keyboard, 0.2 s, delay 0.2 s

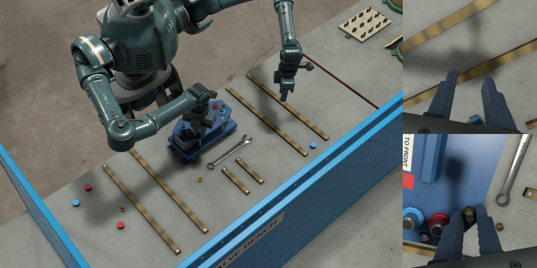R -11 1415 1085, 0 100 0, 93 0 -37, 17. L 307 1402 1257, 0 100 0, -1 0 -100, 31. Base. Camera 2364, 0 80 61, 100 0 0

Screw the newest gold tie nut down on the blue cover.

R> e23 x17
